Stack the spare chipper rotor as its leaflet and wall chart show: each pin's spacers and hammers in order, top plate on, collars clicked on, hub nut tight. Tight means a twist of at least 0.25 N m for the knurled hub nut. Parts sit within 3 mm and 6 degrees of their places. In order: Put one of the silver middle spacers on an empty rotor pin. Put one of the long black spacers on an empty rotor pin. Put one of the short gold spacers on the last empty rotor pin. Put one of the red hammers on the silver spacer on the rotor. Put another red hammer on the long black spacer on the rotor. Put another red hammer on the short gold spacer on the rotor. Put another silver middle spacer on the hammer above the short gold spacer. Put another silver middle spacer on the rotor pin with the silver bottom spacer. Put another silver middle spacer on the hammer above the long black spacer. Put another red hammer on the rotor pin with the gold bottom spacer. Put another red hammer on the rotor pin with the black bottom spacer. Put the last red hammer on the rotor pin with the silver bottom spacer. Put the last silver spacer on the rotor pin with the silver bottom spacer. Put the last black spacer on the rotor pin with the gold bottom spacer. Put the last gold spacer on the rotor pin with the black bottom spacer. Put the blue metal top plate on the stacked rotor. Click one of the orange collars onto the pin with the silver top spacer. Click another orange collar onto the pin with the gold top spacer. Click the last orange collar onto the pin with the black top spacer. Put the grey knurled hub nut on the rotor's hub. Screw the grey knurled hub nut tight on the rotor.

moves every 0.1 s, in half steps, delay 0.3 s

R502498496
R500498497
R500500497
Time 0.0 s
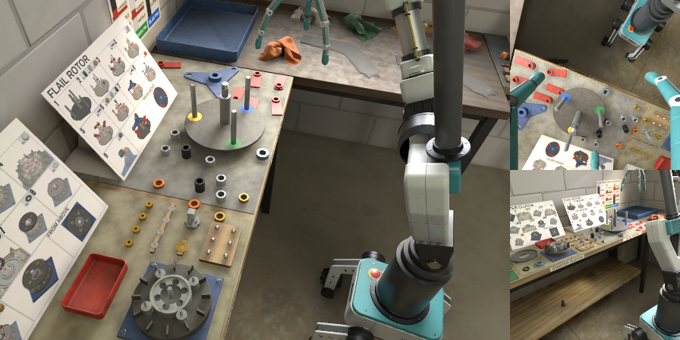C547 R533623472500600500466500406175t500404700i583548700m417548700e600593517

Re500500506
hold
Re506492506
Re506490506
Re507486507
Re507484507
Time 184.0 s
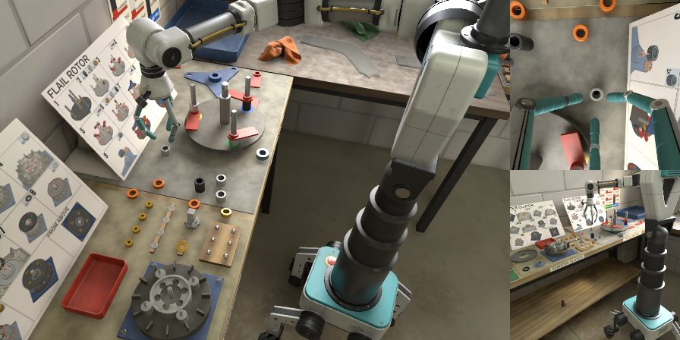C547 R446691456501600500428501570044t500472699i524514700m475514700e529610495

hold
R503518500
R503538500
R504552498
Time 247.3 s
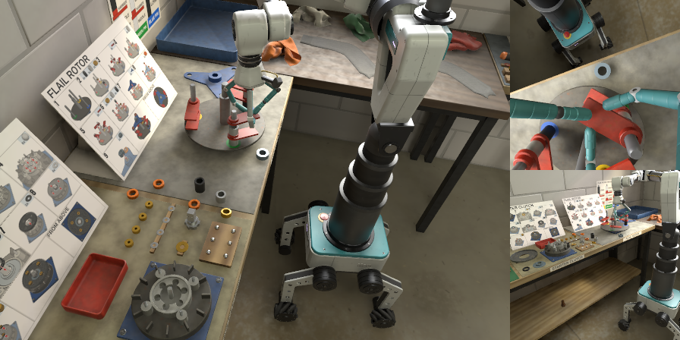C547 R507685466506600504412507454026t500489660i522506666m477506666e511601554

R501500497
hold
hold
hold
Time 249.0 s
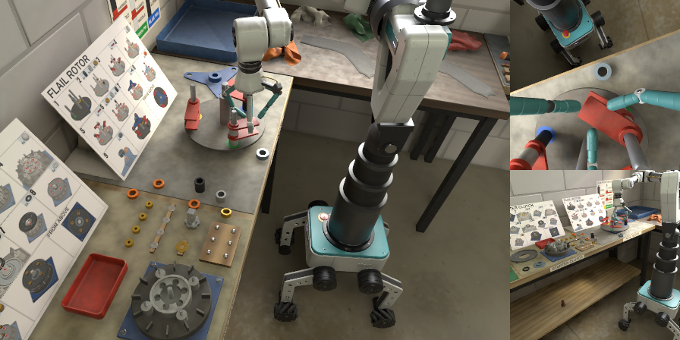C547 R507688466506600504412507454045t500470667i526512667m474512667e511604554

R504382498
R504364498
R504362498
R502384499e518430500
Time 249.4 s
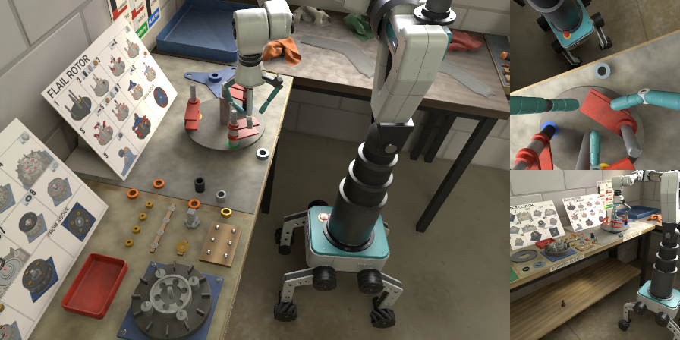C547 R507681466506600504412507454049t500469668i527515667m474515667e511600554

R501412497
R503448496
R503476496
hold
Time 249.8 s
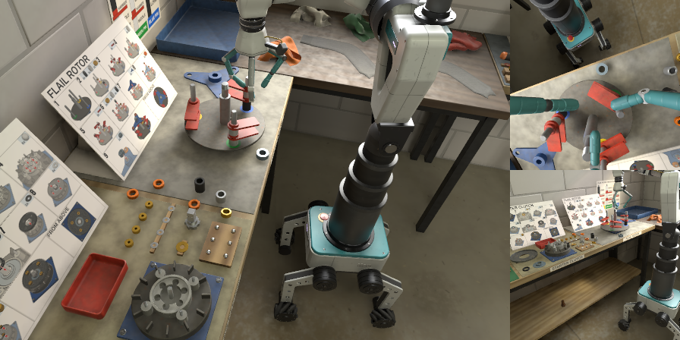C547 R507658466506600503412506454049t500469668i527515667m474515667e514587554

hold
hold
B499506496
B496516490
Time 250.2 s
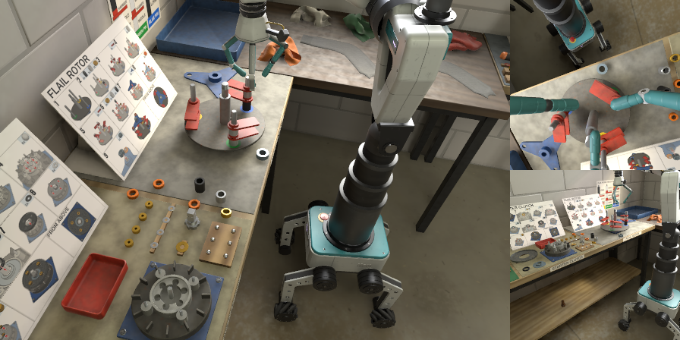C547 R507652466506600504412507454049t500469668i527515667m474515667e515583554

B494529484
B492541478
B491551472
B489558468
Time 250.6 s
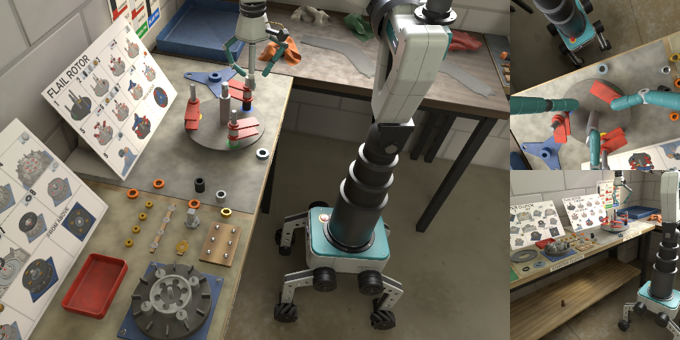C547 R508652466506600503411507455049t500469668i527515667m474515667e517583552

B488563465
B488564464
B488564464
B489561465
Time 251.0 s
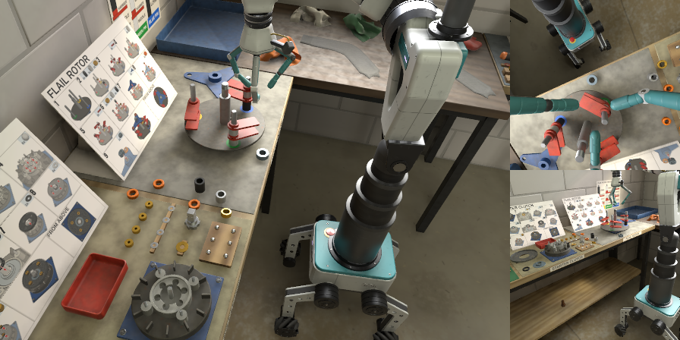C547 R511652451506600503408507462049t500469668i527515667m474515667e525583536

B490557467
B491550472
B492541477
B494530483
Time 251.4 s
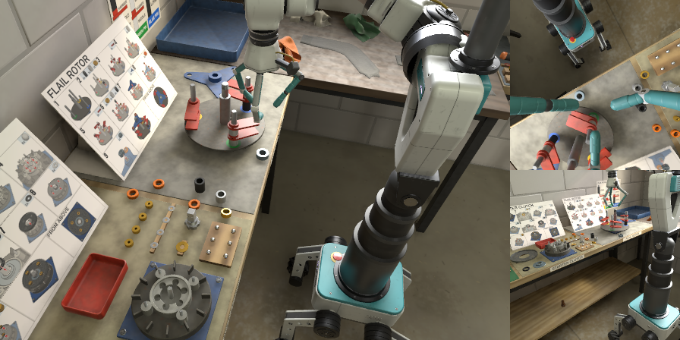C547 R514652434507600503404507472049t500469668i527515667m474515667e538583518

B496518490
hold
hold
hold
